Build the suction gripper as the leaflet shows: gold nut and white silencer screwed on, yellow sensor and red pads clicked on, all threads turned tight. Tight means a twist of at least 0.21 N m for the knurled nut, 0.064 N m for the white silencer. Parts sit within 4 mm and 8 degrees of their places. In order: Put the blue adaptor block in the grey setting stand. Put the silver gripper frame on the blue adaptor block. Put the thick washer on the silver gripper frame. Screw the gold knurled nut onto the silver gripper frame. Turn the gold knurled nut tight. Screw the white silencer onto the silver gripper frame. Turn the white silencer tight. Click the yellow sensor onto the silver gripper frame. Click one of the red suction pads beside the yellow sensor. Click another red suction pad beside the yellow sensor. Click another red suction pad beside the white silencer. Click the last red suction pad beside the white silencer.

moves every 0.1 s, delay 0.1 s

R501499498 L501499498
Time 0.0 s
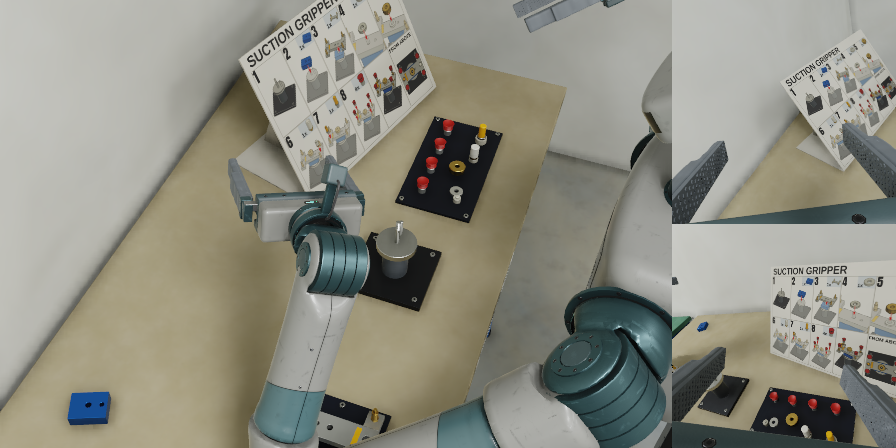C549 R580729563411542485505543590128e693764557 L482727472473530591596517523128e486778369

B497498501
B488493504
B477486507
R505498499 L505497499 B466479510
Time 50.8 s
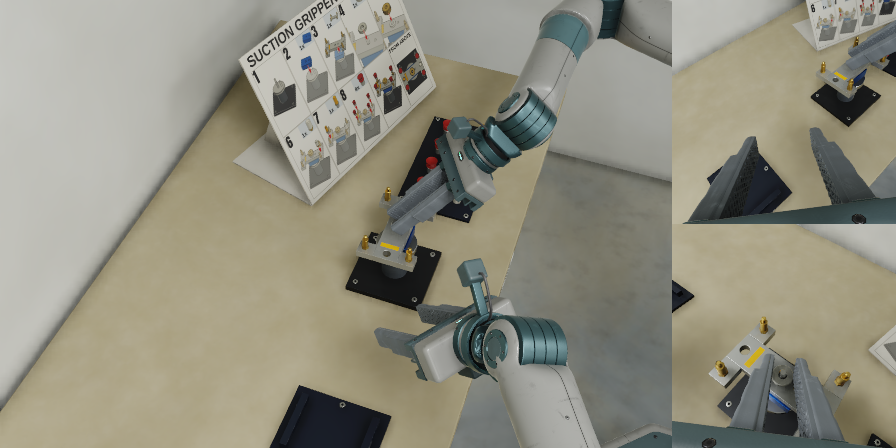C549 R525772484431572489484500599023e614723566 L523748418459568561583500556058e576708297

R502504501e499501499
hold
hold
hold
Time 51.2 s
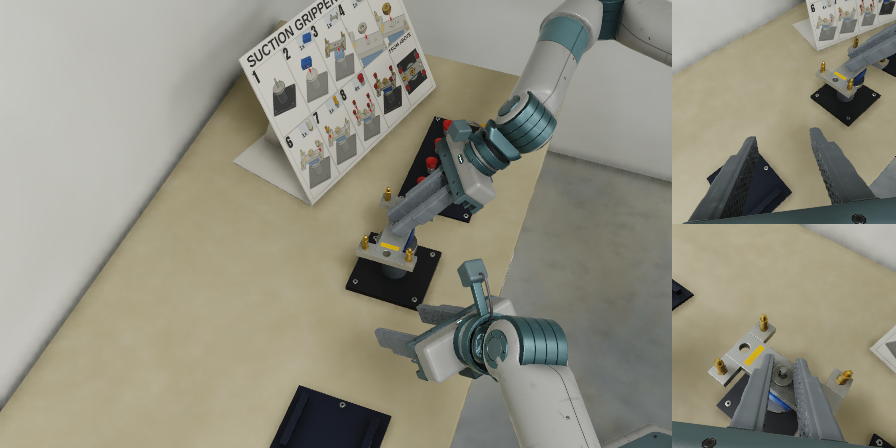C549 R525773484431572489484500599023e614723566 L523748418459568561583500556058e576709297

hold
R501501501500500500510
R501500501500500500511
hold
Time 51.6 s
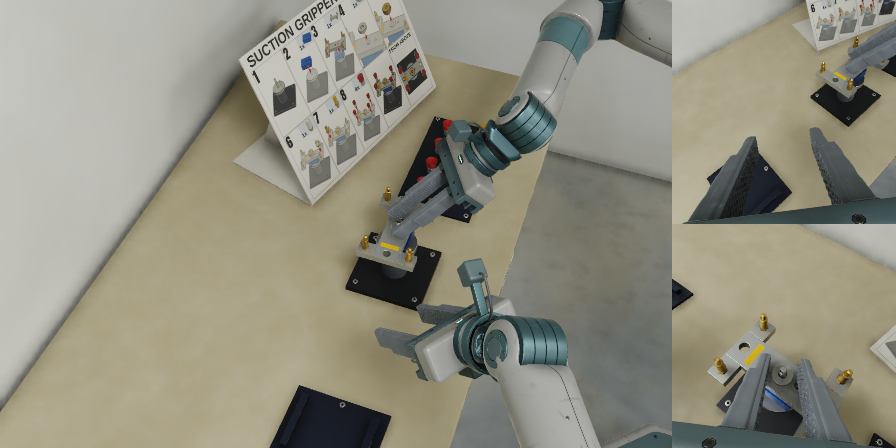C549 R525774485431572489484500599034e614723566 L523748418459568561583500556058e575709297

R501498500
R501494500
R502489500
R502480501
R503474503500499499504
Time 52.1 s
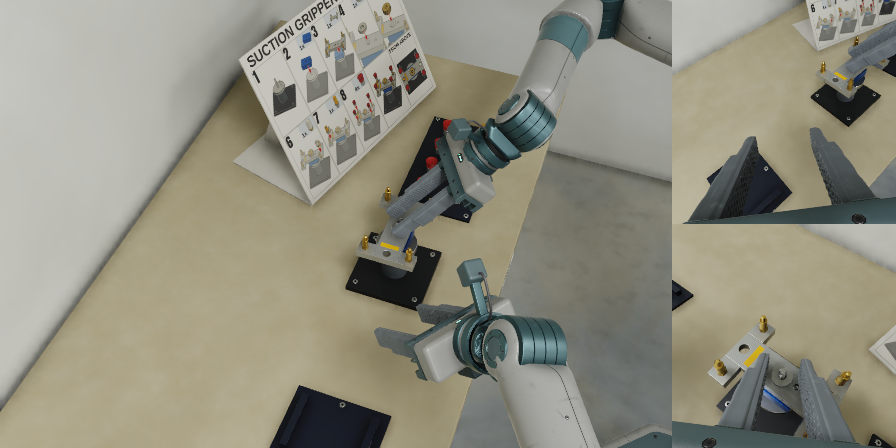C549 R525771484431572489484500599034e614721566 L523748418459568561583500556058e576709297

R507472511501495496500
R512476521502490493500
R520484535503483489500
R527492546505477485500
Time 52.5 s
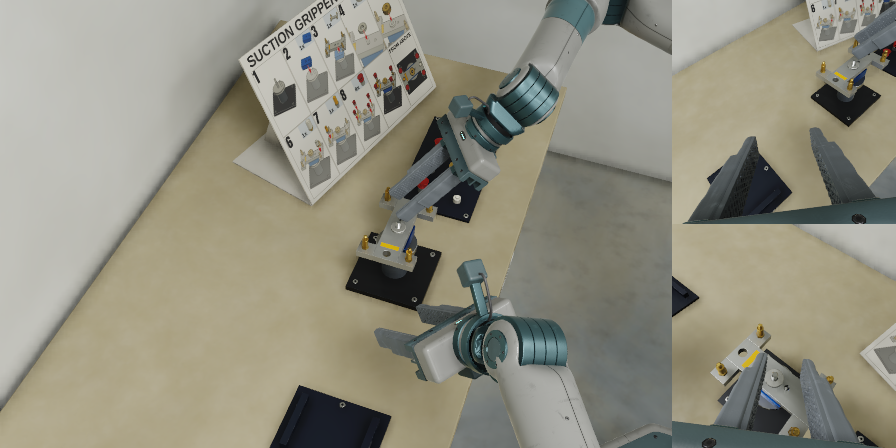C549 R528763489436576485476499597038e620714571 L523748418459568561583500556058e576709297

R531497553507472483500e534483524
R533502555508470482500e529488519
R534510553510470483500e519494512
R534518552511470484500
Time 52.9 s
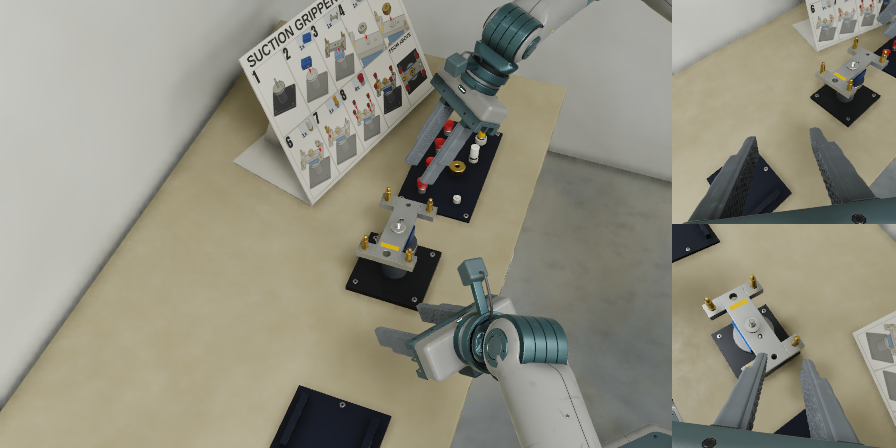C549 R538763508460588476445498584038e632709579 L523748419459568561583500556058e576709296

R533527550513470485500
R532534550515470486500
R531538550516471487500
R530540549517472489500
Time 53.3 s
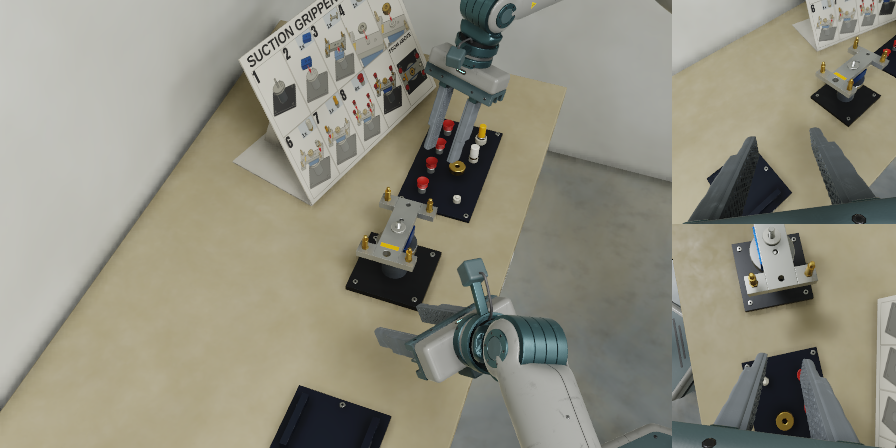C549 R549773526485597481419499558038e635711581 L523748419459568561583500556058e576708296

R527541544516475491500
R522542537514479494500e501509501
R515540526510486496500
R509535515
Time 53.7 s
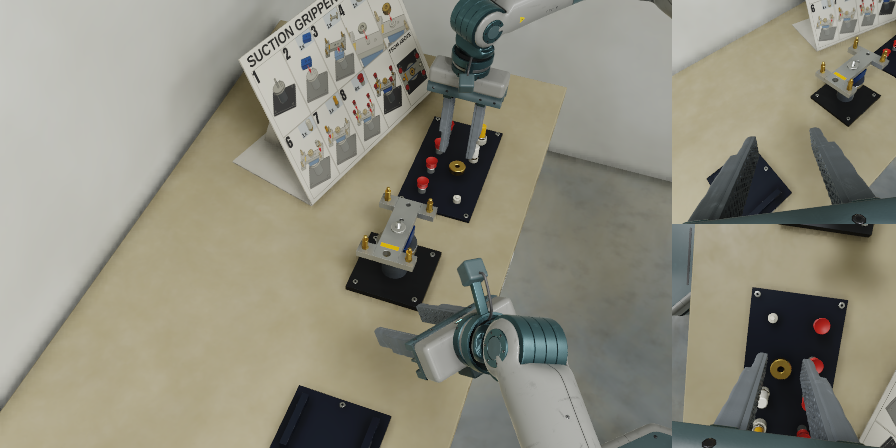C549 R558788541498600496405500531038e636715582 L523748419459568561583500556058e576709297

R504526507503497499500
R502517502501499500500
R501508500
hold
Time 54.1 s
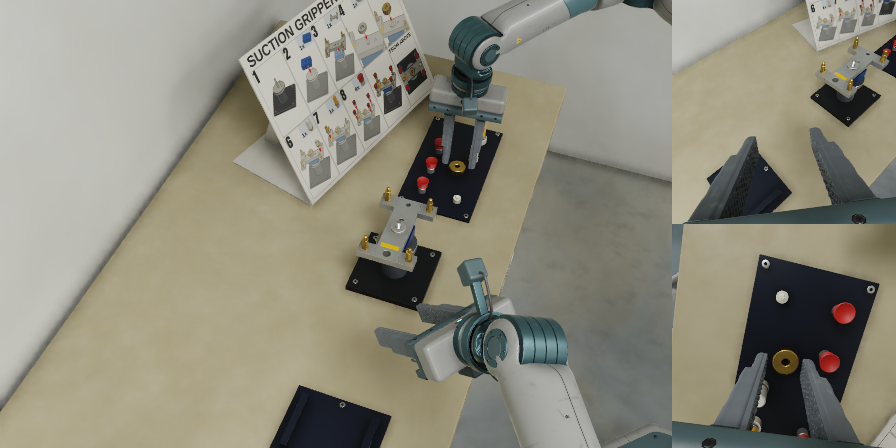C549 R559797544500600500404500527038e636718582 L523748419459568561583500556058e576709297

hold
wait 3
R500499499
hold
hold
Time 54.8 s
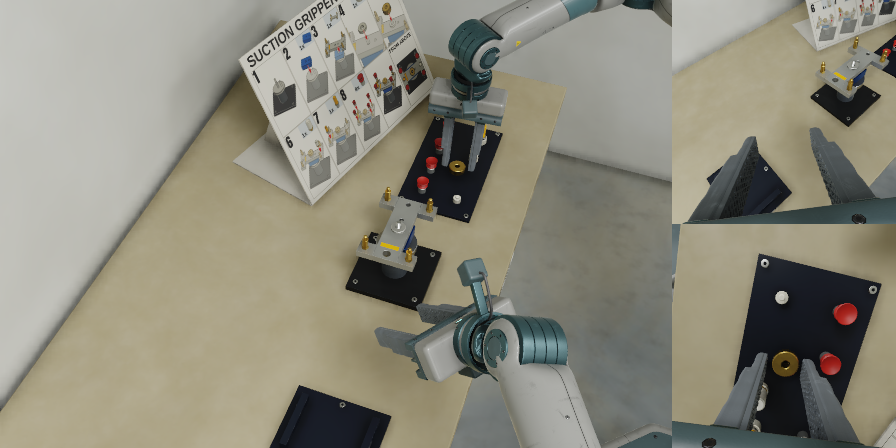C549 R559797544500600500404500527038e635718582 L523748419459568561583500556058e576709297

hold
R501501500
R501503500
R500505500
R500506500
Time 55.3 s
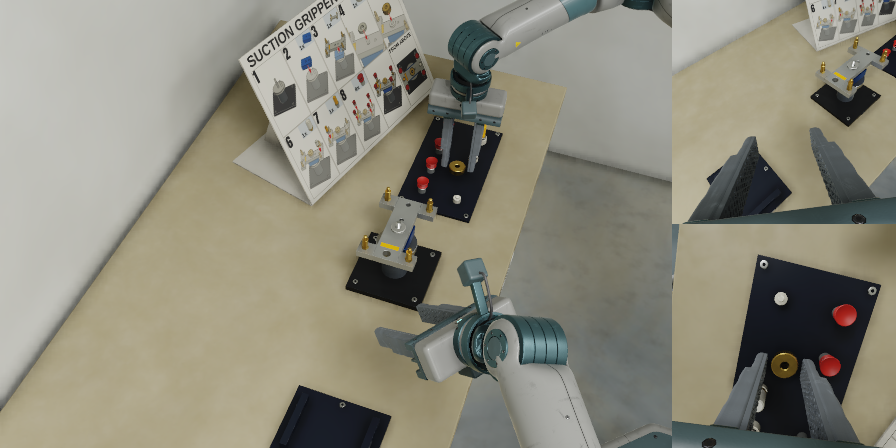C549 R559798544500600500404500527038e635719582 L523748419459568561583500556058e576709297

R500506499
R501505499
hold
R501500500500500500462
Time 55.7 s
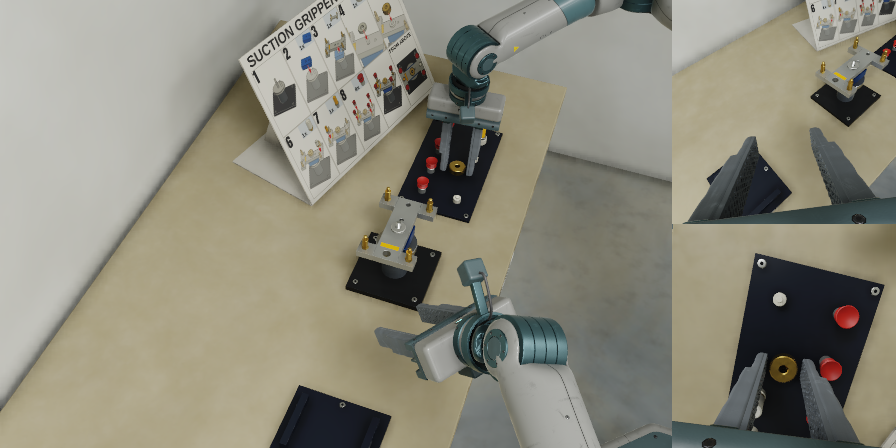C549 R558800544500600500404500527038e635720581 L523748419459568561583500556058e576709297

hold
hold
hold
R501498500
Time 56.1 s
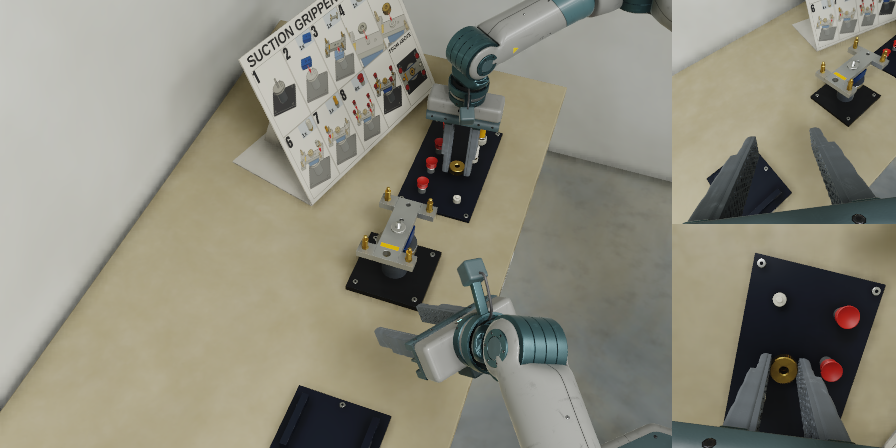C549 R558800544500600500404500527029e635720581 L523748419459568561583500556058e576709297

R501494500
R501488500
R501478499500499500500
R500468497500498500500
R496460491500494500500
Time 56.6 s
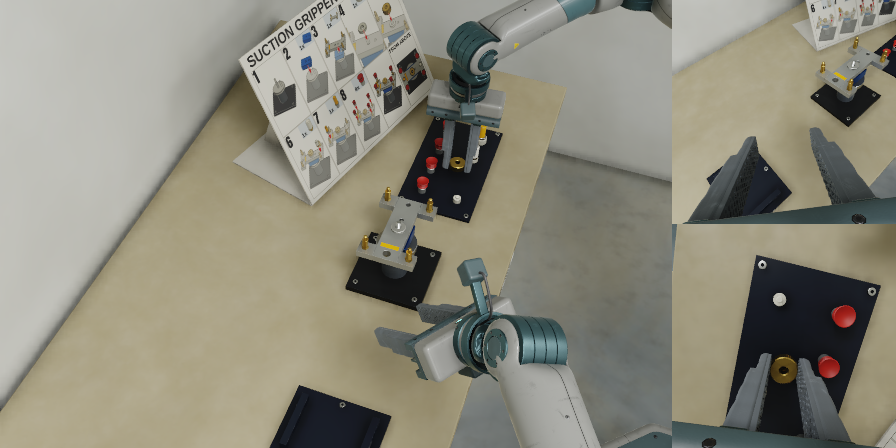C549 R558796543500600500404500527029e635717581 L523748419459568561583500556058e576709297

R492456483500489500500
R487456474500482500500
R483457466500477500500
R480458461500473500500e468478475
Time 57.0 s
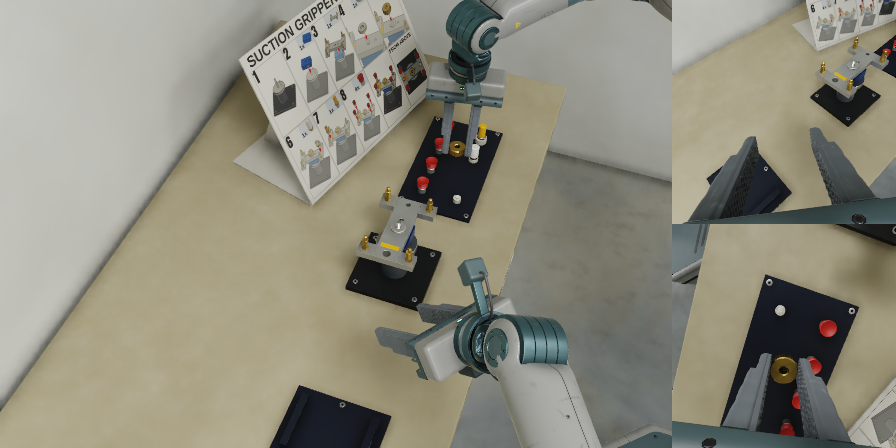C549 R555781537500600500401500511029e629710577 L523748419459568561583500556058e576709297

R479460458500471500500e467477472
R478464456500471500500
R477470454500471501500
R475479452500471501500
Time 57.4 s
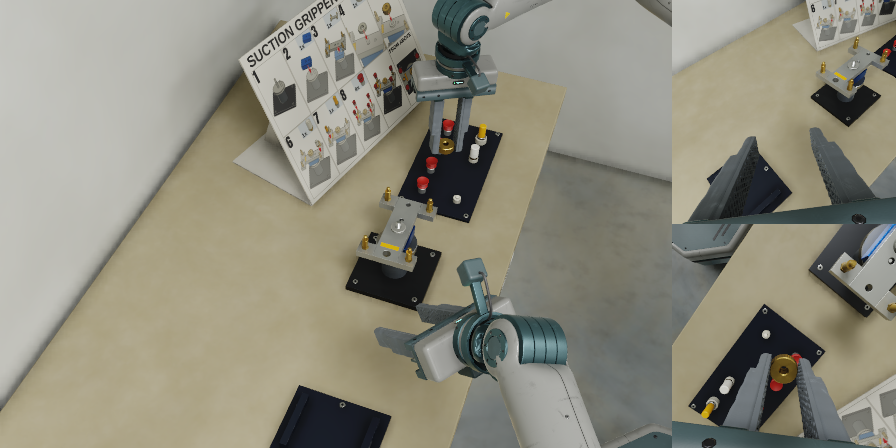C549 R547767522500600500403500476029e617703567 L523748419459568561583500556058e576708296

R474487450500472501500
R473494448500472500500
R473498447500472500500
R474500449500473501500
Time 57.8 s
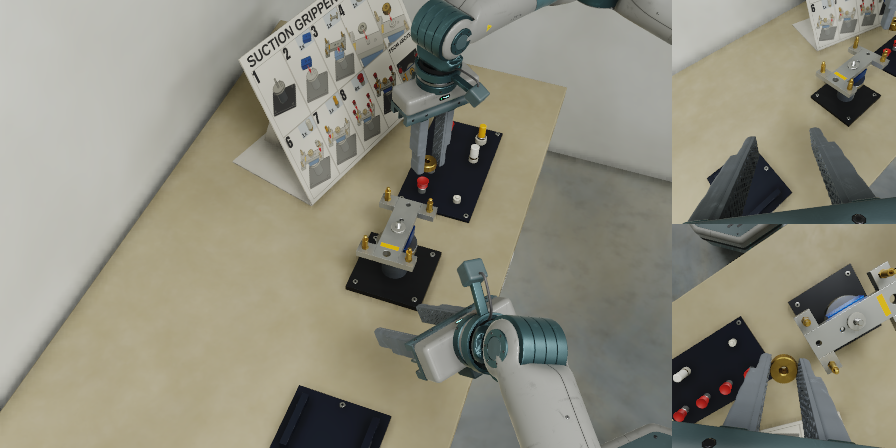C549 R537763503500600500418500443029e604702552 L523748418459568561583500556058e576708297

R476503453500475501500
R481507463500480501500
R487511474499486501500
R493512486499492501500
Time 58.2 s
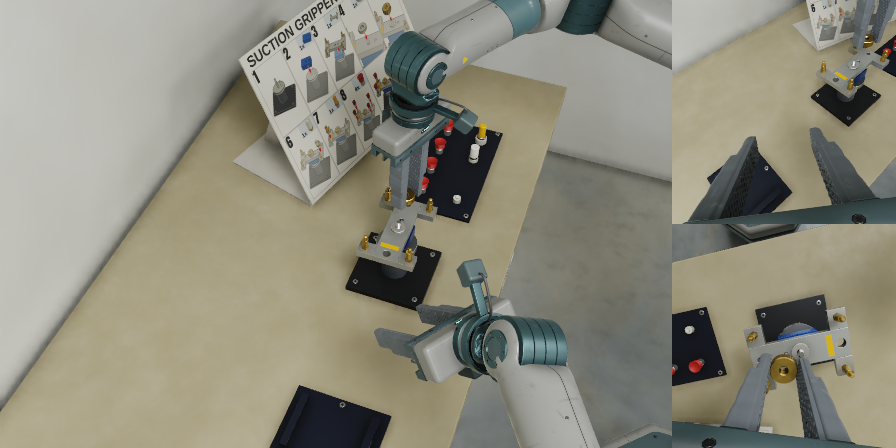C549 R528765487500600500438501422029e595704539 L523748418459568561583500556058e575708297

R498510495
R501506499
R502502500
hold
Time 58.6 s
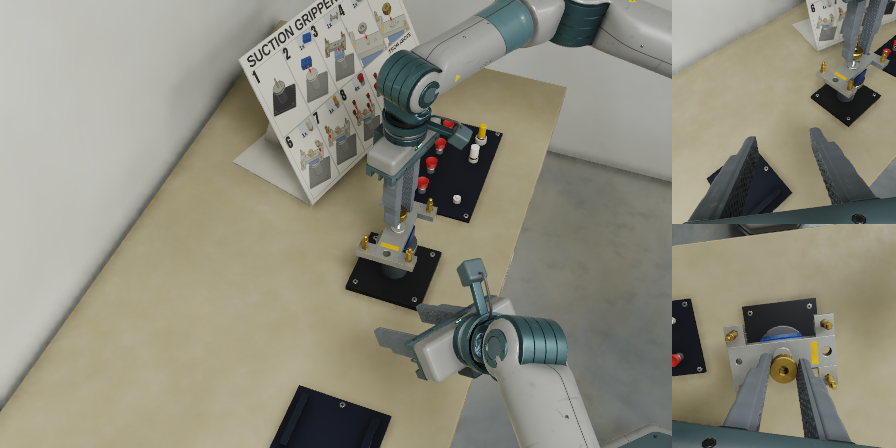C549 R527768485500600500442500419029e594706538 L523748419459568561583500556058e575708297

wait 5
R502499501
hold
hold
R502499501
R503499501
R503500501
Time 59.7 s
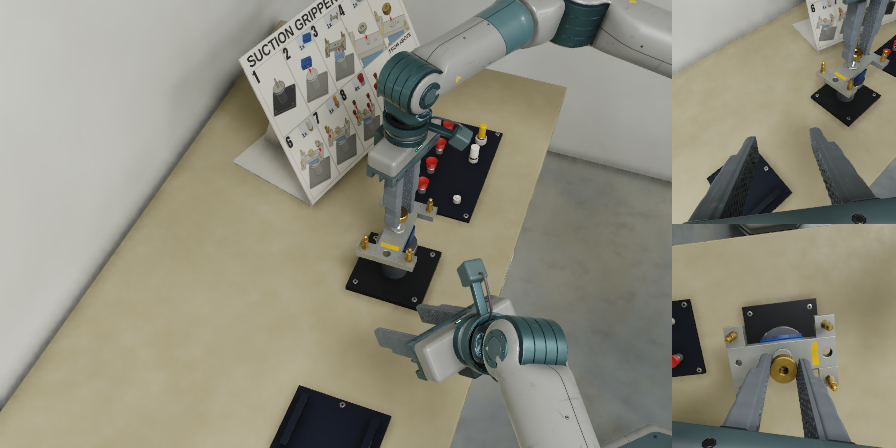C549 R527768485500600500441500419029e595706538 L523748418459568561583500556058e576708297

R503502501
R502504501
R502505501
R502504501
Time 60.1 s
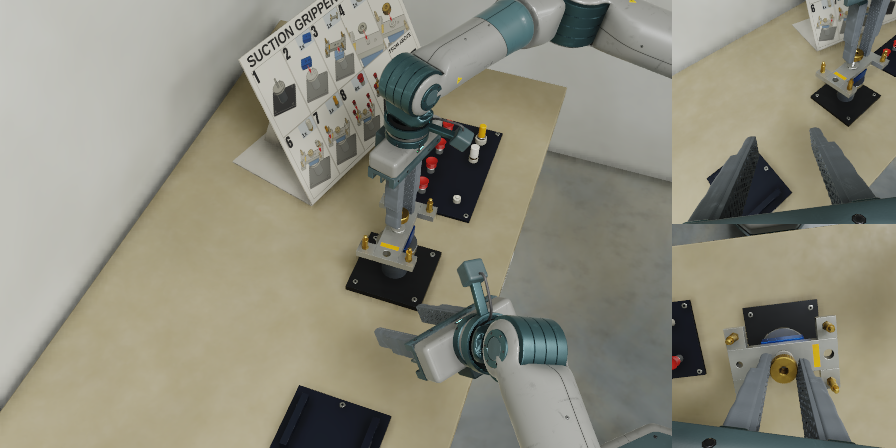C549 R527770485500600500441500419029e595706539 L523748418459568561583500556058e576708297

R502504501
R501504501
R501504501
R502503501
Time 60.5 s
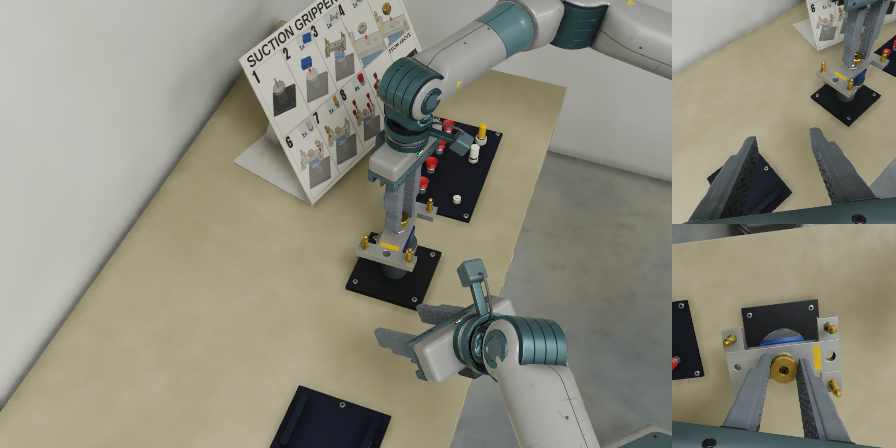C549 R527772485500600499441499419029e595707539 L523748418459568561583500556058e576708297

hold
hold
R502503501500522500500e499499498
R501503501500544500500
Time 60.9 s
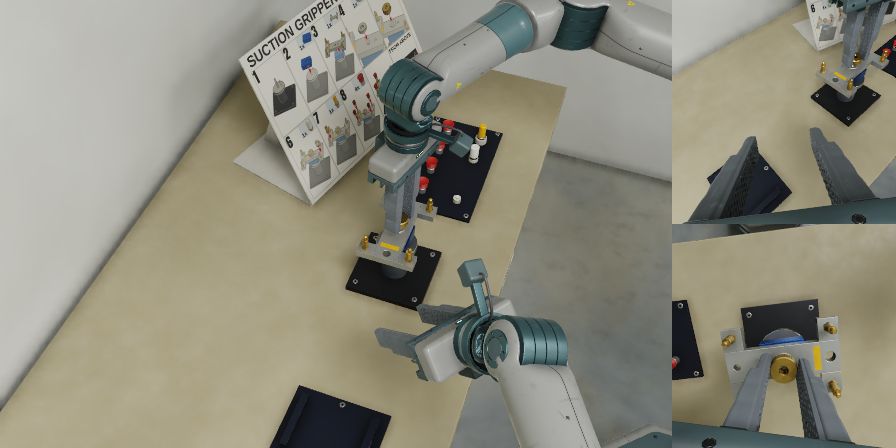C549 R527772485500600499440499420029e595707539 L523748418459568561583500556058e575708297

R501503501500559500500
R501503501500563500500
R501503501500564500500
R501503501500564499500
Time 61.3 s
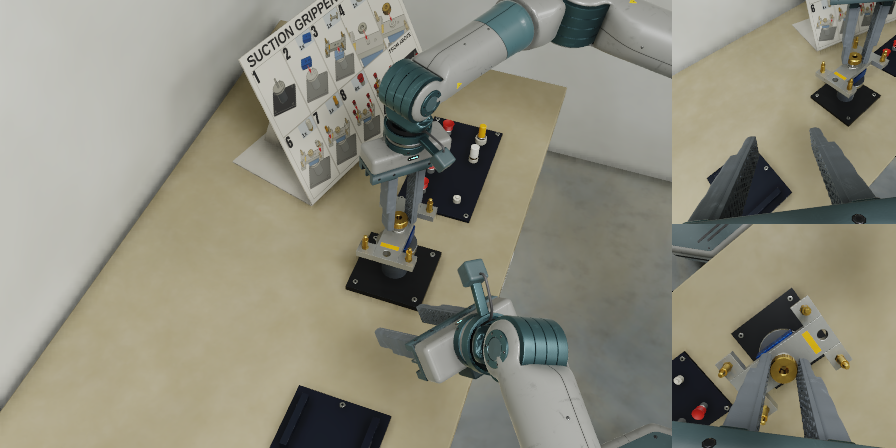C549 R527772484499600500403499477029e595705538 L523748418459568561583500556058e575708297

R501503501500564499500
R501503501500564500500e499496497
R501503502500564500500
R501503502500564500500
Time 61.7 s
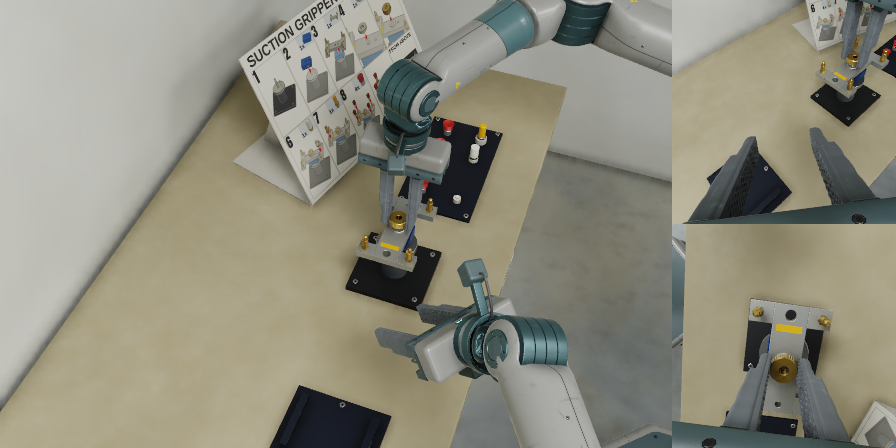C549 R527772485499600500415500553029e595704538 L523748418459568561583500556058e575708297

R501503502500564499500
R501503502500564499500
R501502502500564500500
R501502502500564500500
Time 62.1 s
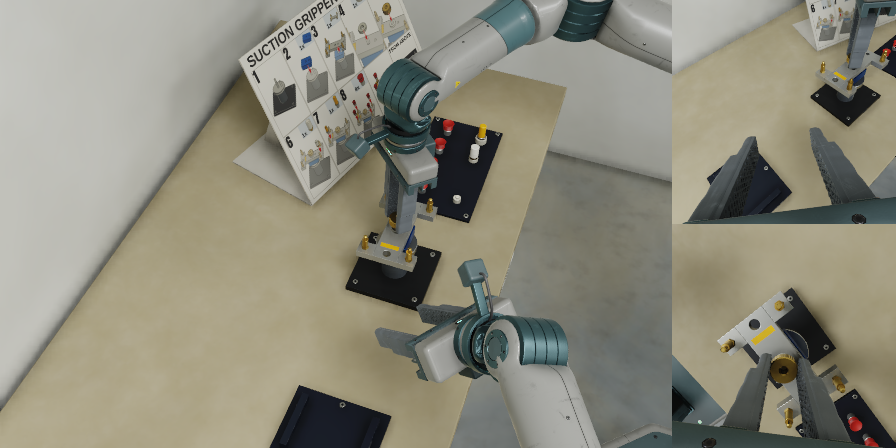C549 R527772485500600499478500598029e595702538 L523748418459568561583500556058e575708297

R502502502500564500500e499492496
R502502502500564500500
R502502502500564500500
R502502502500564499500
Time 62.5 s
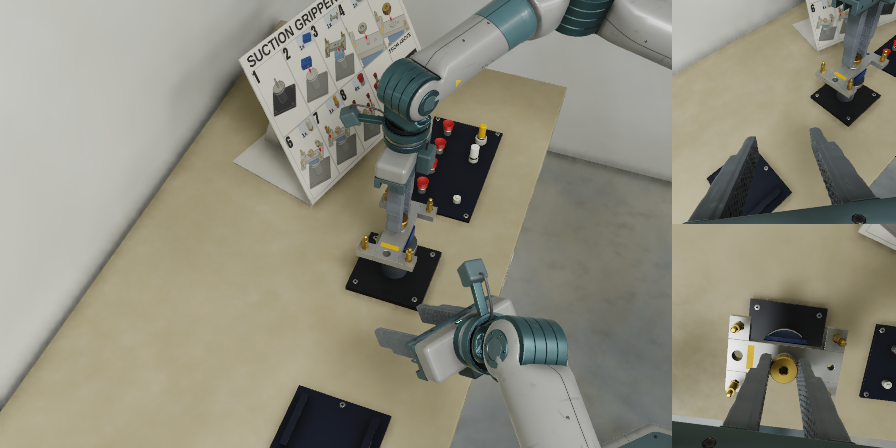C549 R527772485499600499554501584029e596698537 L523748418459568561583500556058e575708297

R502502502500564499500
R502502502500564500500
R502502502501564500500
R502502502501561500500
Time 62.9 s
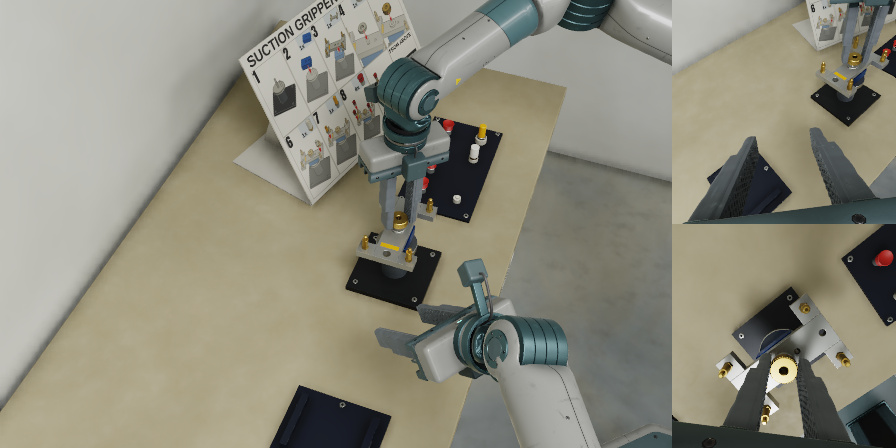C549 R527772485499600499598501521029e596696537 L523748418459568561583500556058e575708297

R502502502500542499500
R502502502500521500500
hold
hold
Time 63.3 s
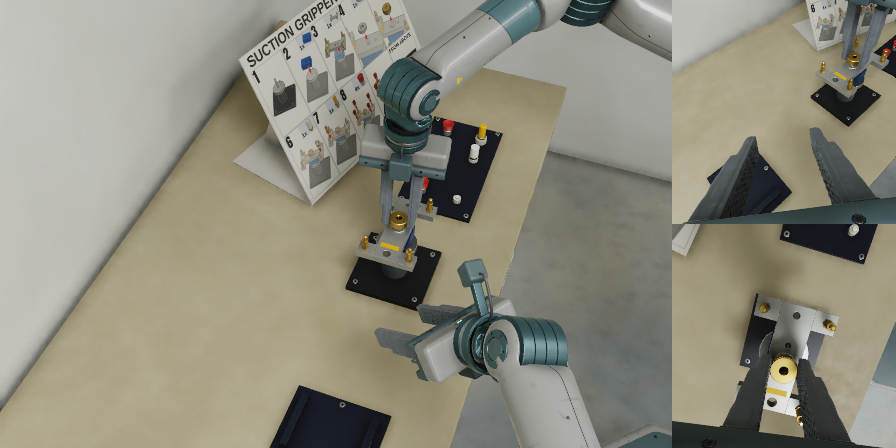C549 R527772485499600499597501475029e596694537 L523748418459568561583500556058e575708297

hold
R501499501500500500500
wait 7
R502499501500500500510
R502499501500500500509
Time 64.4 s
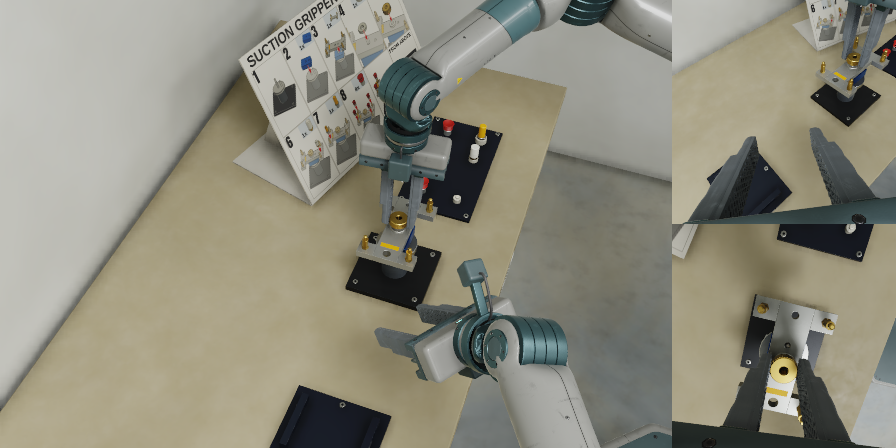C549 R527772485499600499597500474029e596694537 L523748418459568561583500556058e575708297

hold
R501499500
hold
R501500500500486500500
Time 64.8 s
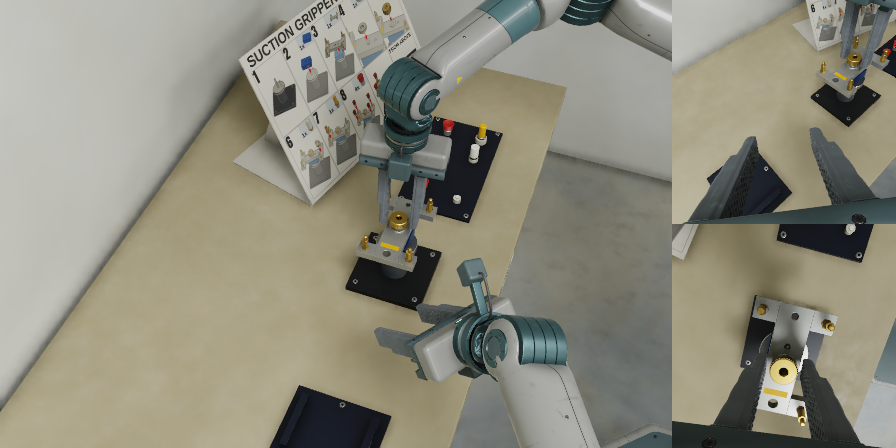C549 R527772485499600499597500474038e596694537 L523748419459568561583500556058e575708297

R501502501501464500500
R501502501501445500500
R501501501500437500500
R501500500500435500500
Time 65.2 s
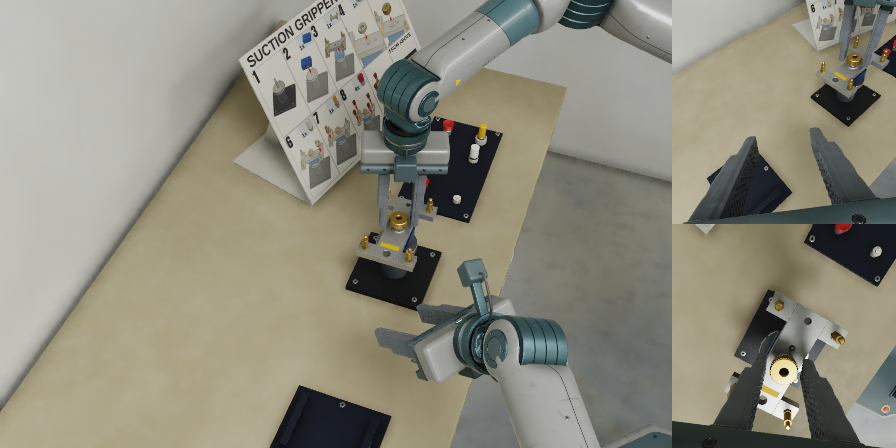C549 R527773485500600500598500520038e596697537 L523748418459568561583500556058e575708297

R501499501500434501500
R501500500500434501500
R501499500500434500500
R501499499500434500500
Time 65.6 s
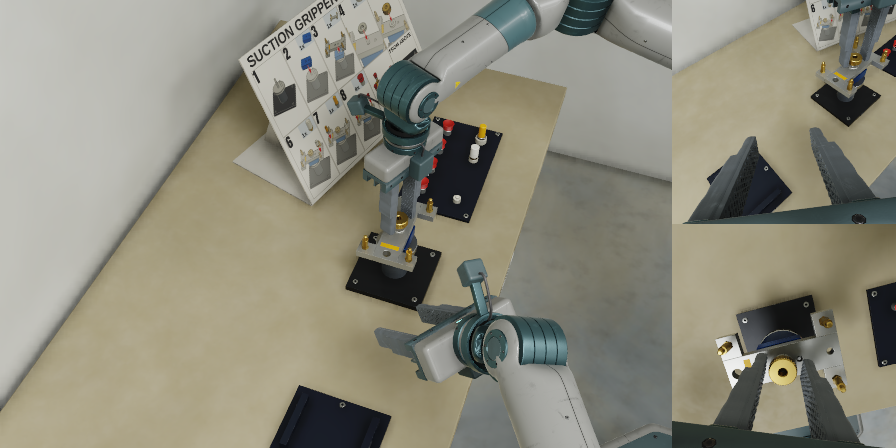C549 R527773485499600500552500585038e595701538 L523748418459568561583500556058e575708297

R501499499500434500500
R502500500500434500500
R502499500500434500500
R502499500500434500500
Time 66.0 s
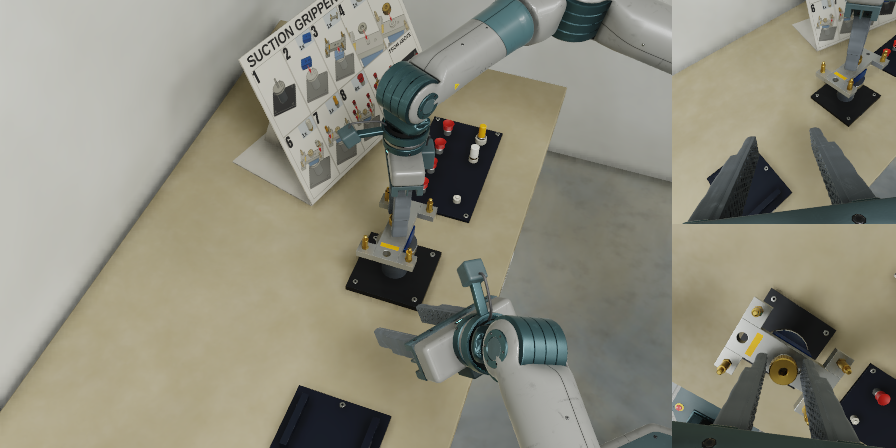C549 R527773485500600500473500596038e595703538 L523748418459568561583500556058e576708297

R502499500499434500500e499504499
R502500500499434500500
R502499500500434500500
R503499500500434500500
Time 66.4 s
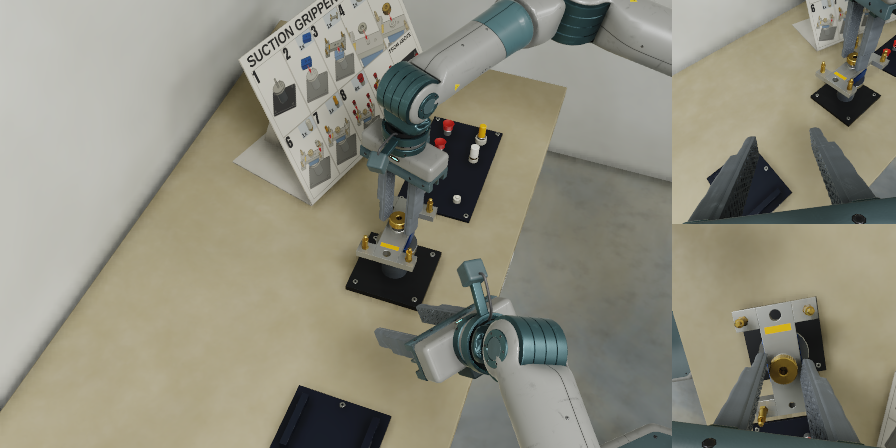C549 R527773485500600500411500546038e595705538 L523748418459568561583500556058e576709297

R503499500500434500500
R502499501500434500500
R502499501500434500500
R502499501500434500500
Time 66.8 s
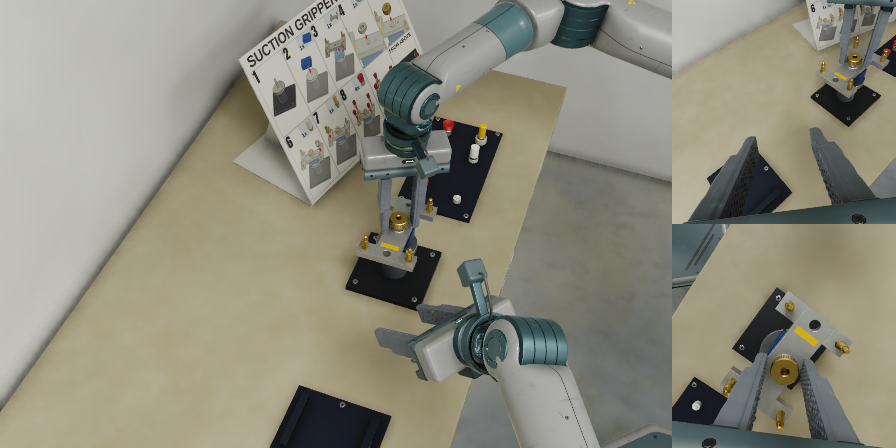C549 R527773485500600500406500465038e594707538 L523748418459568561583500556058e576709297

R502500501500434500500
R502500502500434500500
R502499502500434500500
R502498502500434500500
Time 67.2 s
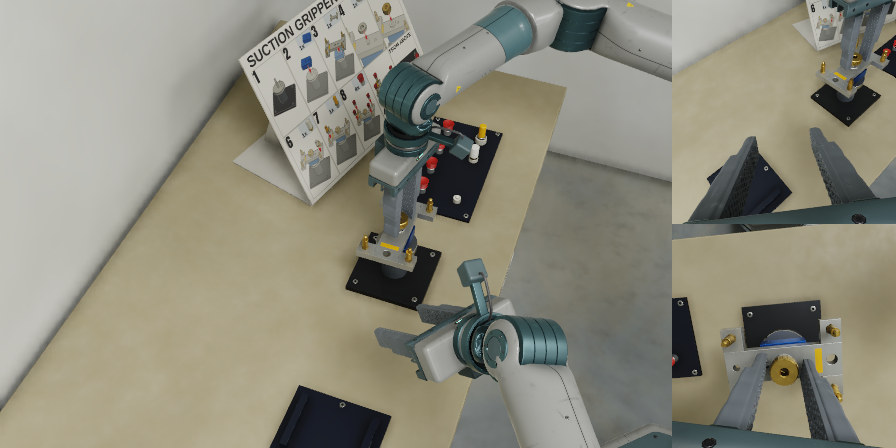C549 R527773485500600500462500408038e595709539 L523748418459568561583500556058e575709297

R502499501500434500500
R501499501500448500500
R501499501500470500500
hold
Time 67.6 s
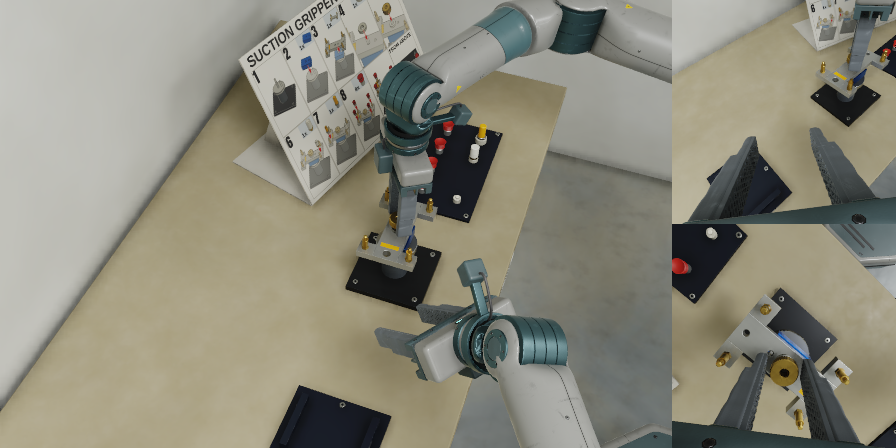C549 R527773485500600500533500406038e594710539 L523748418459568561583500556058e575709297

hold
hold
R502499500500500500462
hold
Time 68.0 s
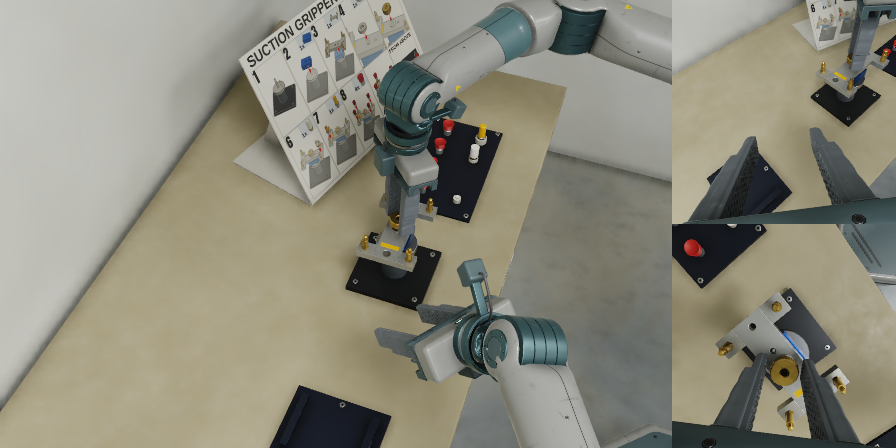C549 R527773485500600500538500407036e594710539 L523748418459568561583500556058e576709297

hold
hold
R501499501500506500500
R501499501500525500500e499496497
